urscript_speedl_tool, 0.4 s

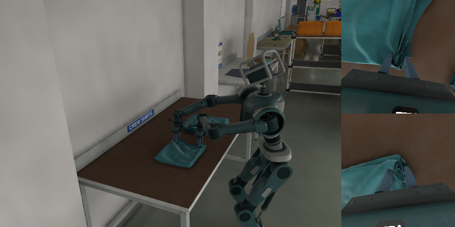R 3 989 1976, -8 100 3, 46 1 89, 32. L 168 989 1884, -8 100 3, 44 1 90, 32. Base. Camera 1829, -2 37 93, 100 5 0

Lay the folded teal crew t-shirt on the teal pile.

speedl(in_tool([0.015, 0.032, 0.001, 0.00, 0.00, 0.00]), a=5) # right
rq_move(180) # right
speedl(in_tool([-0.010, 0.031, -0.001, 0.00, 0.00, 0.00]), a=5) # left
rq_move(181) # left
set_base([0.000, 0.000, 0.000])
